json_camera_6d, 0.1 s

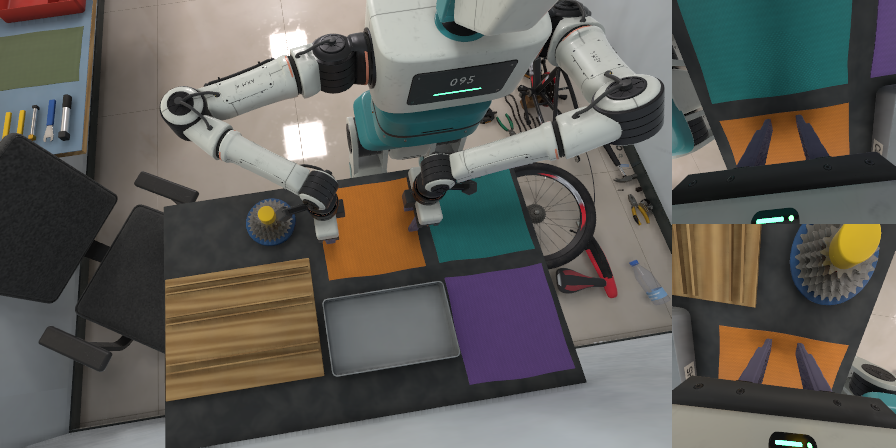R -18 16 958, 6 31 95, -15 -94 32, 45. L 195 -16 963, -1 32 95, 14 94 -31, 45. Base. Camera 939, -3 -32 -95
{"right": {"position": [-0.018, 0.016, 0.958], "rotation": [-0.987, 0.163, 0.005, -0.153, -0.936, 0.316], "gripper": 0.045}, "left": {"position": [0.195, -0.016, 0.963], "rotation": [0.990, -0.128, 0.051, 0.137, 0.939, -0.314], "gripper": 0.045}, "base": [0.000, 0.000, 0.000]}

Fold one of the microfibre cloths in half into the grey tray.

{"right": {"position": [-0.018, 0.016, 0.960], "rotation": [-0.987, 0.163, 0.005, -0.153, -0.937, 0.316], "gripper": 0.045}, "left": {"position": [0.195, -0.015, 0.965], "rotation": [0.991, -0.128, 0.051, 0.137, 0.939, -0.315], "gripper": 0.045}, "base": [0.000, 0.000, 0.000]}
